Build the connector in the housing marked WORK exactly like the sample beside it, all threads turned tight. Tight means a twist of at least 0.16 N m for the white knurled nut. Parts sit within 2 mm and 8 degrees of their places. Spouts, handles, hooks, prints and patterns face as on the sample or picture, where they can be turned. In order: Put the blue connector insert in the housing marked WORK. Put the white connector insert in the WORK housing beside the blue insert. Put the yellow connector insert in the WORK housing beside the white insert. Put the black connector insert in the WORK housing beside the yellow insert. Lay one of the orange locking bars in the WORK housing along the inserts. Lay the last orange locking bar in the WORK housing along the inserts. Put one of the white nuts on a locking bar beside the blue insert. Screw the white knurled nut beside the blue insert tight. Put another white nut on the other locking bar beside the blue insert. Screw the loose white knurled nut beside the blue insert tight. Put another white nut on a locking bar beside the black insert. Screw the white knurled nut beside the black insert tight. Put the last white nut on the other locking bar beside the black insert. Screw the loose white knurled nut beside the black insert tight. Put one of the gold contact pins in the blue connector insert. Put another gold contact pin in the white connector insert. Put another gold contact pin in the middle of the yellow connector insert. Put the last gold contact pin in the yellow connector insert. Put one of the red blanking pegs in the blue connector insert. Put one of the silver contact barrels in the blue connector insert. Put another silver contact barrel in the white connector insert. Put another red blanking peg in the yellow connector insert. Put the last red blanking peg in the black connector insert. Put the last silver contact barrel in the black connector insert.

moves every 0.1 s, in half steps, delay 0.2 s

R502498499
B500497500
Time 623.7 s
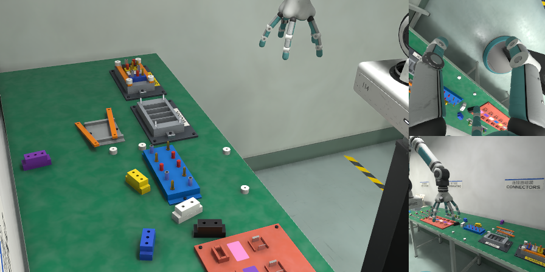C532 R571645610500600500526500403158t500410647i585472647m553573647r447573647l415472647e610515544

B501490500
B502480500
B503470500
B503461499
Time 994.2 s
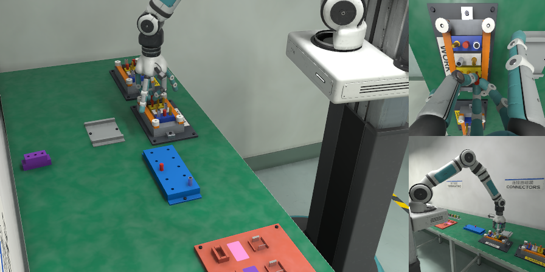C532 R464698621500600500415500553005t500490645i595469643m506508646r494508646l410471645e528557608

hold
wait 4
R504506499
R503512498
R503516498
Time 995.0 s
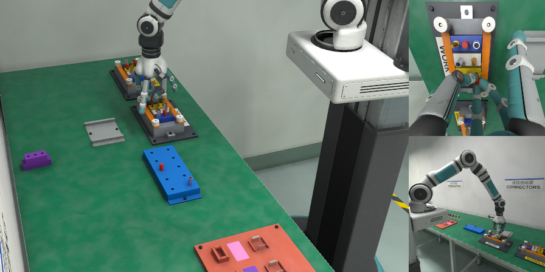C532 R464699621499600500415500553005t500490645i595469643m506508646r494508646l410471645e528557608

R504516499
R504518499t500528478m484478480r517479480l501500500
R504522499
R507524500
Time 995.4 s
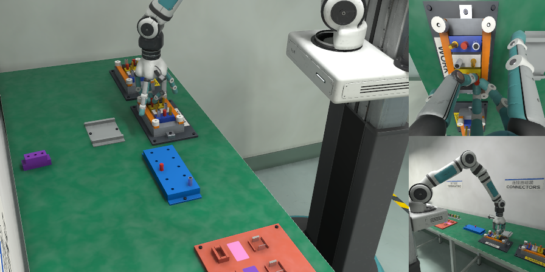C532 R464700621499600500415499553004t500490645i595469643m506508646r494508646l410471645e527558608

R507522500
hold
R504514499
hold
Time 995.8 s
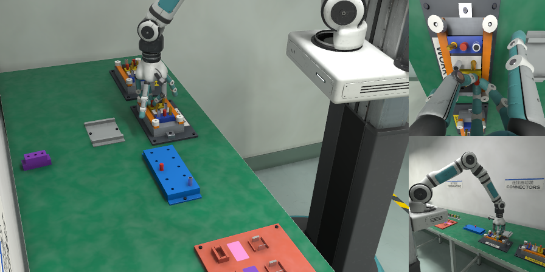C532 R464703621499600500415499553004t500490645i595469643m506508646r494508646l411471645e526560609

Rr516478481
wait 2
R504506499t500515490i503499498m491488491r509488491
R504500499t500501500i501500500m500499500r500499500
Rt500499500m501500500r499500500
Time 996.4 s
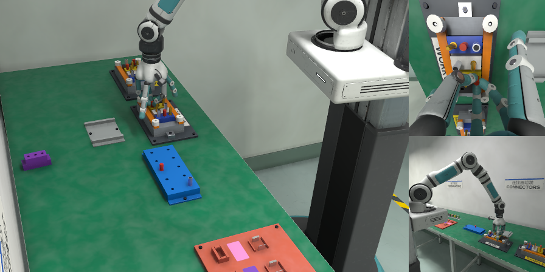C532 R464703621499600500415499553004t500490645i595469643m506508646r494508646l411471645e526560609

hold
Rt500500499m500500499r500500499
R503500500t500499499m501501499r500501499l498500499
R503496500t500498500i503499498m502502500r499502500l496499498
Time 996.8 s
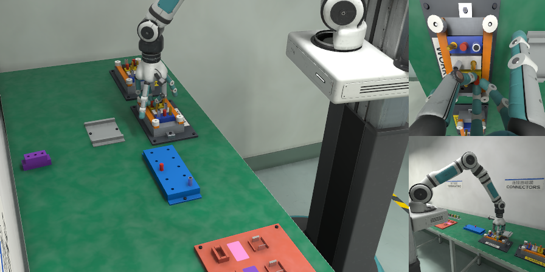C532 R464703621499600500415499553009t500488646i595469643m507510647r492510646l411471645e526560609

R503488500t500498500m502502500r499502500
R503470498r499501500
R502458493i507497495l490497495
R505458481t500500501i509497493m500501500l486495491
R508466464t500499501i511496491r499501501l486495490
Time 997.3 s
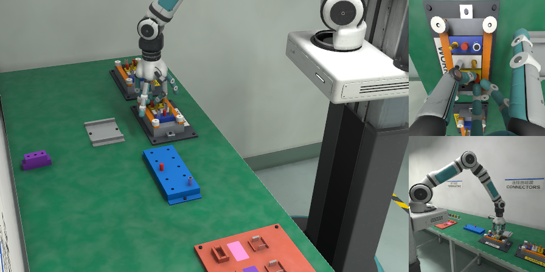C532 R464700621500600500415500553013t500485645i598469641m509512646r492512646l408470643e528558608

R510480437l490497492
R514492413i507498494l492498494
R518498395i507498494l495498496
R519498387i506498494l497499497
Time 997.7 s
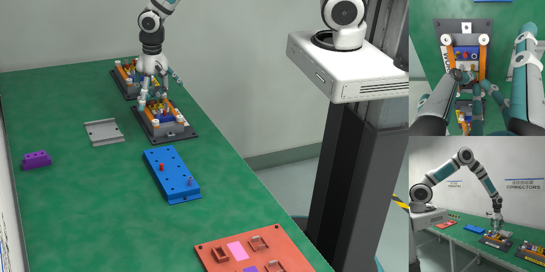C532 R465693613499600500415500553015t500485646i606466635m509512646r491512646l393465634e531552603

R520498384i504499496
R521500383i503499497
R521500383l496499496
R521498386l496499496
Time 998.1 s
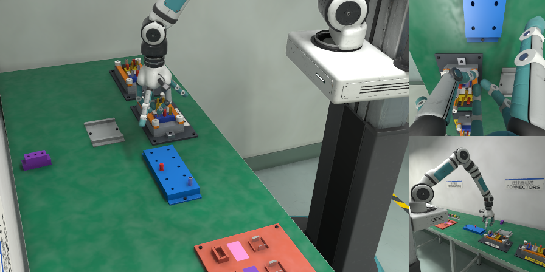C532 R469693589499600501415499553015t500484646i610464632m509512646r491513647l389464631e533550591

R519500390
R517506397l496499496
R516520412l496499496
R514532429
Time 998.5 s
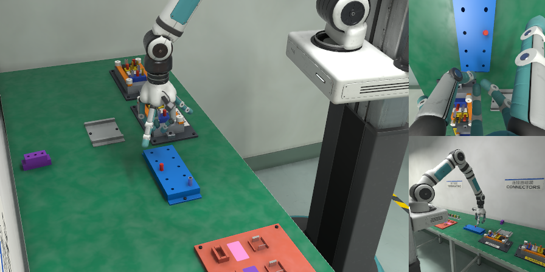C532 R474693563499600501415499553015t500484646i611464631m509512646r491513647l390465632e535550578

R509538450
R506538468
R505532484l496498496
R502522493
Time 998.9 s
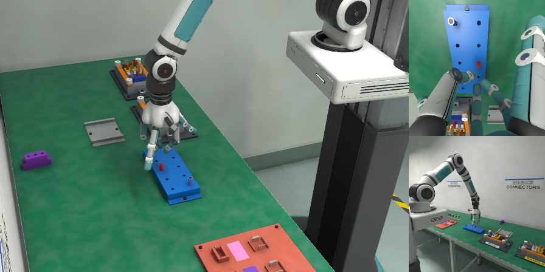C532 R476700546500600501415499553015t500484646i611464631m509512646r491513647l390465632e533555568

R500512500
Rl499500499
R502500503
hold
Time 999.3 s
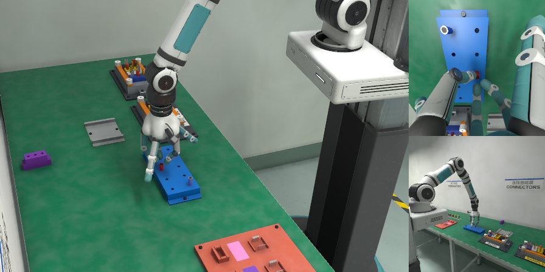C532 R477705543500600500415500553015t500484646i611464631m509512646r491513647l387463629e531559566

Rl498499498
hold
Rl498499498
hold
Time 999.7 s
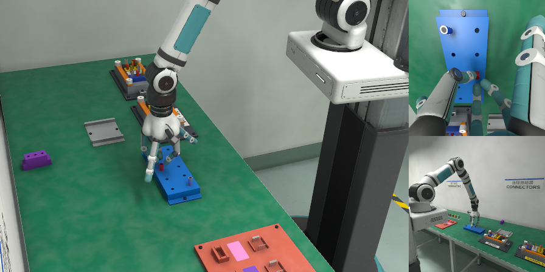C532 R477705543500600500415500553015t500484646i611464631m509512646r491513647l389464631e531559566

hold
hold
hold
R501498504
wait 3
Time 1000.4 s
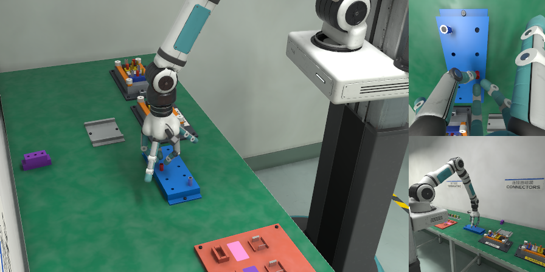C532 R477705544500600500415500553015t500484646i612464630m509512646r491513647l387463629e531559566

R501502502500498500500t500498500m501502500r499502500
R501508502
R501516502
R501518502
R500514503
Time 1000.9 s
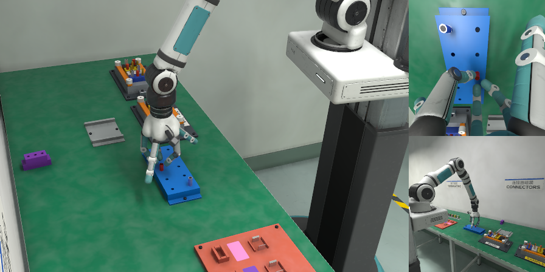C532 R477707544500600500415500552018t500483646i612464630m510514646r490514647l387463629e530560566

R500506503
R501502502
hold
hold
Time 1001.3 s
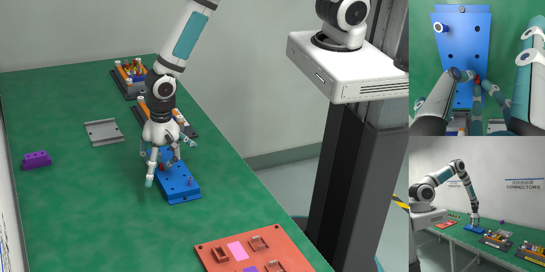C532 R476710544500600500415500552019t500482646i612464630m510514646r490514647l387463629e529562565

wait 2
Rt500503500i501499499m499498500r502497500
Rt500505500m498497500r503496500
Rm498497500r503495500
Rt500505500i501500499m497496500r503495499
Rt500505500m497496500r503495499
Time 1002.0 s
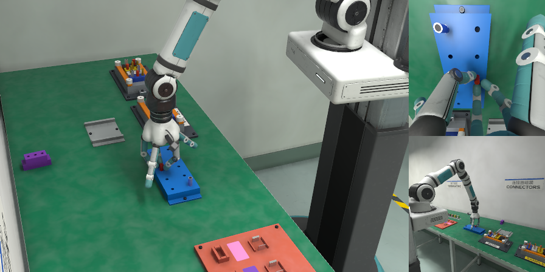C532 R477710544500600500415500552014t500486647i612463630m509513646r491512647l387463629e529562565

Rt500501500m497496500r501499499
Rt500506496m497496497r504495496l501500501
Rt500518487i499500501m491487489r510486489l503501503
Rt500527479i496501504m486481482r515479482l506502506
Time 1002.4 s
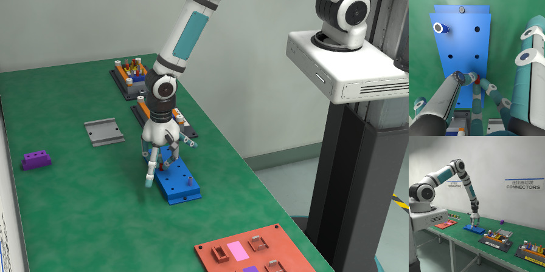C532 R477710544500600500415500552009t500488648i611464631m507510647r493510647l387463629e529562565

Rt500522485i493502506m489484487r512484487l508503507
R502494503t500521486i493503506m489485488l507503506
R502490503t500520486i494502505l506502505
R501478504i495502504l506502505
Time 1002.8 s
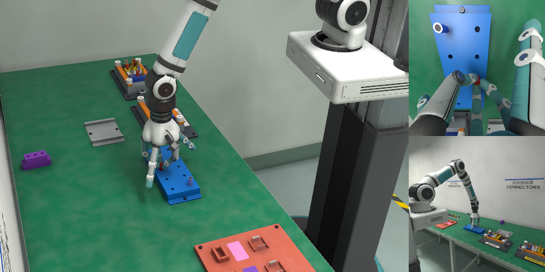C532 R477710544500600500415500552005t500490645i606465635m507509646r493508646l393465635e529562565

R501458504
R501436514
R500422533
R496424561
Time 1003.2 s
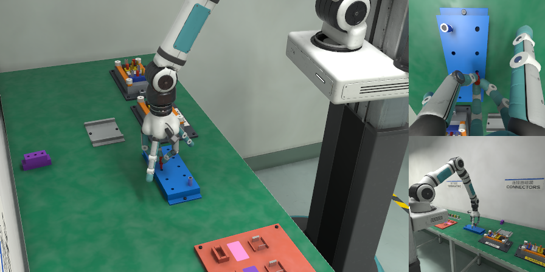C532 R477703544500600500415500552005t500490646i601467639m507509646r493508646l399467640e531558566

R494436588t500522485i499500500m488484487r513484487
R493456609t500523483m487483485r514482485
R491476623t500526480m486481483r515480483
R490490629t500528477i496501502m484479480r517478480
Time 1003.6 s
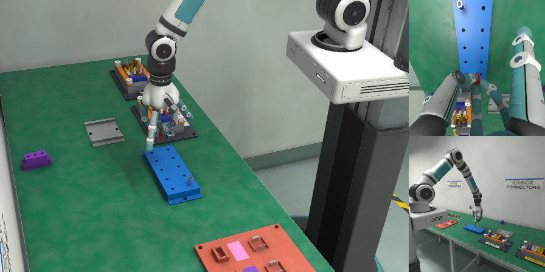C532 R475688559499600500415500552005t500490646i599468640m507509646r494508646l400468640e537547575

R491496630i494502503m484479481
R493498629t500528478i494502504
R493500629i495502503
R492500627
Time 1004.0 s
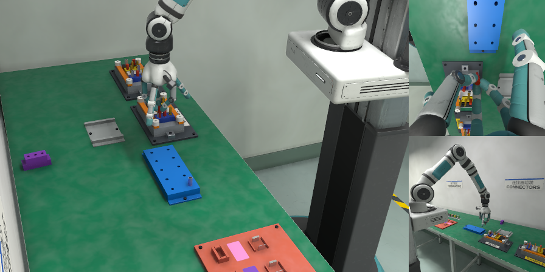C532 R473686587500600499415500552005t500490645i595469642m507509645r494508646l400468640e538545589

R491500626
R490502616
R494508600
R496518581
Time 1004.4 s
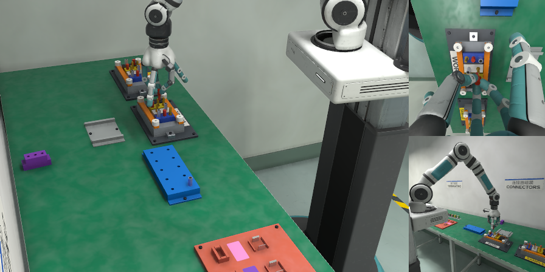C532 R470687615500600499415500552005t500490645i592470644m507509645r494508646l400468640e536546603

R498532557
R498536534
R501532517
R500522507
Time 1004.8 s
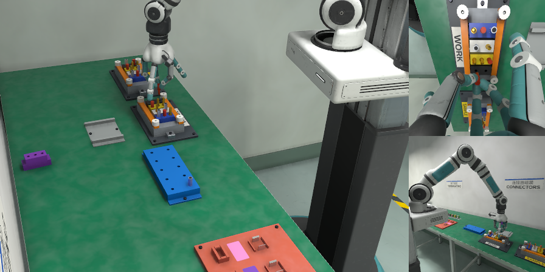C532 R469692631500600500415500552005t500490645i591470644m507509645r494508646l400468640e534551612

R501510502
hold
hold
R502498499
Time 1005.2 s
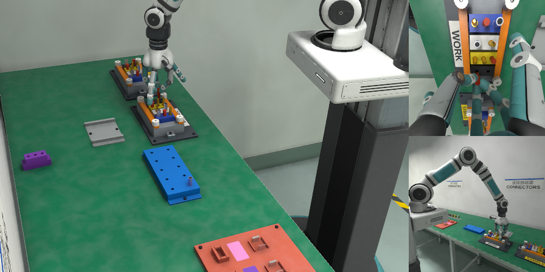C532 R469697633500600500415500552005t500490645i591470644m507509645r494508646l400468640e531555614

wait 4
Rt500527479i499500500m484478480r518479481
R503498498
hold
Ri499501500r517479480
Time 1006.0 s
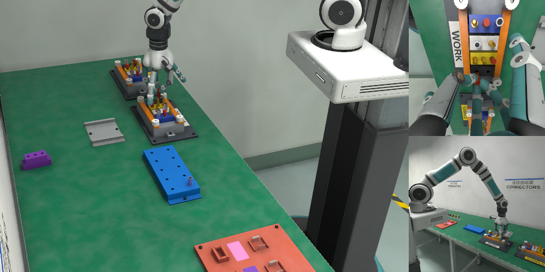C532 R469697633500600500415500552005t500490645i591471645m507509645r494508646l400468640e531555614

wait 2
R501500502
R502502503
R502504503
R503506500
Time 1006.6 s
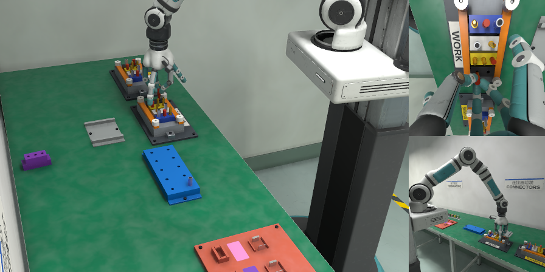C532 R469697632500600500415500552005t500490645i589471645m507509645r494508646l400468640e531555614

R502506499
R502506499
R503504500
R503504500
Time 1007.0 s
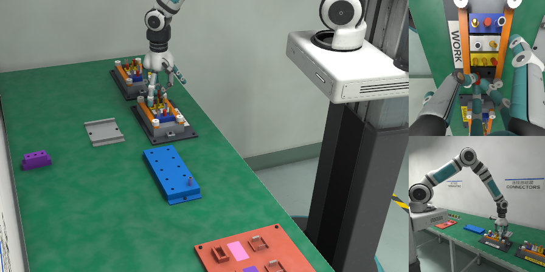C532 R469698633500600500415500552005t500490645i589471645m507509645r494508646l400468640e530556614

hold
hold
hold
hold
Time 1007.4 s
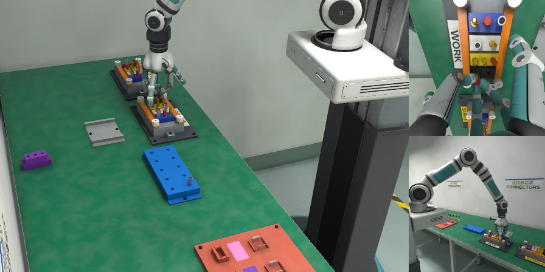C532 R469699633500600500415500552005t500490645i589471645m507509645r494508646l400468640e530556614

hold
R504508499
R506514498m483479479
R506516498
R506518498
R506522498
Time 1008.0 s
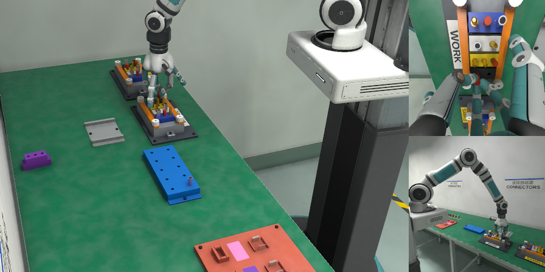C532 R469700633499600500415499552004t500490645i589471645m507509645r494508646l400468640e530557614

R506522498
R506524498
R506524498
R506520498
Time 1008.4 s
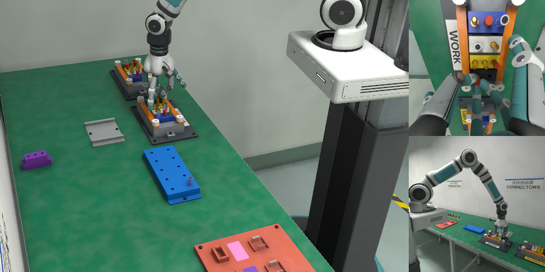C532 R469702633499600500415499552004t500490645i589471645m507509645r494508646l400468640e529558615

R506516498
hold
R506514498
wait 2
R504508499t500521485m486484486r514484486
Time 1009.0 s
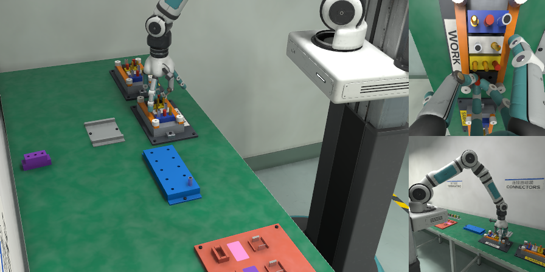C532 R469703632499600500415499552004t500490645i589471645m507509645r494508646l400468640e528559615

R504502499t500507496m495494496r505494496
R504502499t500499500m500499500r500499500
Rm500500499r500500499
Rt500500499m500501499r500500499
R504502499t500500499m500501499r500501499
R504496499t500499500i502499499m501501500r499501500l499500499
R504488499t500499500
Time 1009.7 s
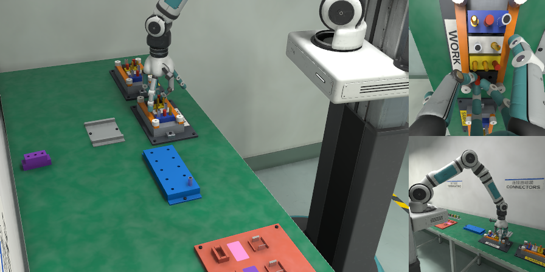C532 R469703632499600500415499552009t500488646i589471645m508511645r493509646l400468640e528559615

R503470498t500499500
R504456492
R509456478i505498497r499501500l497499498
R512464460t500498501i511496493m500500501l493497494
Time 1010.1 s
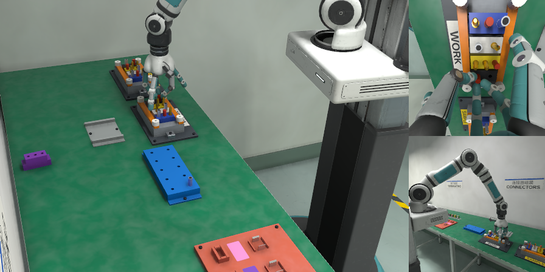C532 R469700632500600500415500552011t500487645i591471644m509512645r492510646l400468639e530557614

R517480434i513496492r499502501l491497493
R523492412499498498500t500498501i515495490l492497493
R528496395499496498500l494498495
R531498386500496500500i508497494m500501500l497499497
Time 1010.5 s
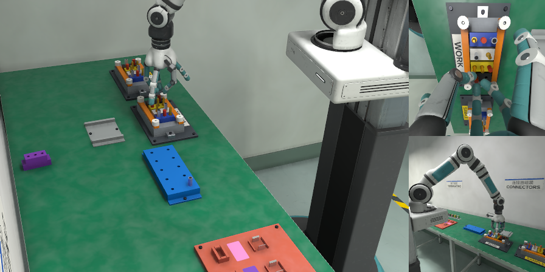C532 R472693623500600500415500552013t500486646i600468639m509512646r491511646l394466635e534550609

R533498382500496500500i505498496
R533498382
R531500383498496501500l497499497
R532500384
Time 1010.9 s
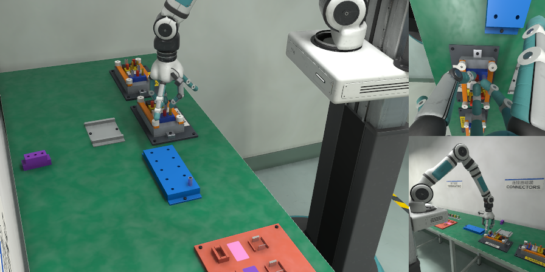C532 R478692599500600501413500550015t500485646i612464630m509513646r491512647l389464631e536546596

R532498384497496500500
R532498384499496498500
R531498383
R531498386498496501500
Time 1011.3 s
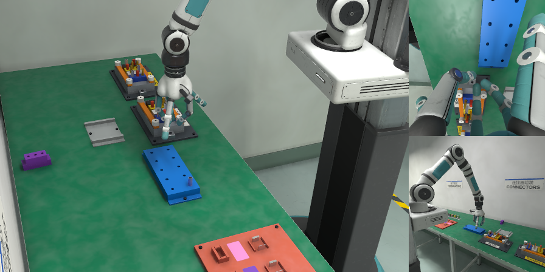C532 R485693573500600500412500548015t500485646i613463629m509513646r491512647l388464630e539544583

R530500388
R528504395497496500500
R525514411
R521526426499498498500
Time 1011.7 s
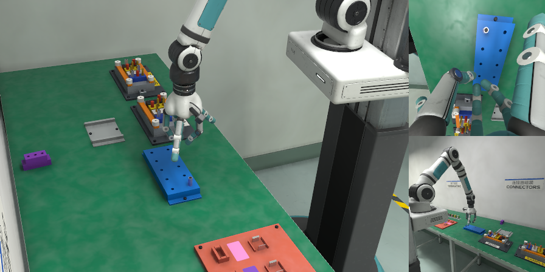C532 R492693547499600501411499545015t500485646i613463629m509513646r491512647l388464630e543544569

R514536446
R510538464
R507532482
R504524495
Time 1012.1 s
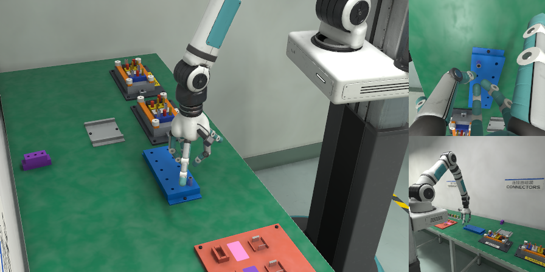C532 R497698530500600501410500544015t500485646i613463629m509513646r491512647l388464630e543549559

R501514502498498501500
R501504502
hold
hold
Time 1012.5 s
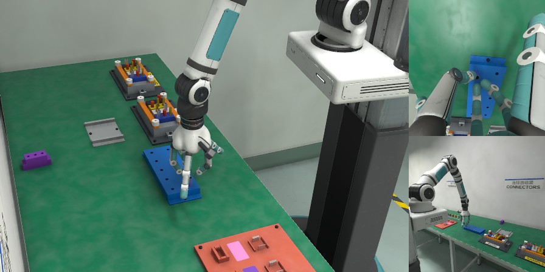C532 R497704527500600500410500543015t500485646i613463629m509513646r491512647l388464630e541554556

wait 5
R501500504
hold
R501498504
hold
hold
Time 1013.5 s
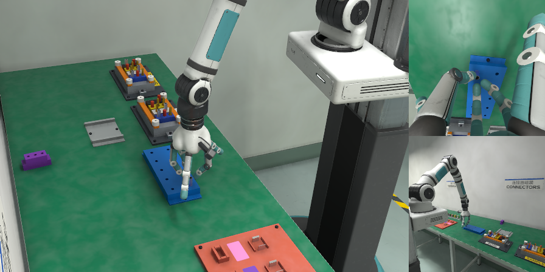C532 R497705527500600500410500543015t500485646i613463629m509513646r491512647l388464630e540554556

R501502502500502500500t500498500m501501500r499502500
R500508503t500497500m502502500r498503500
R500514503
R501518502
R501514502
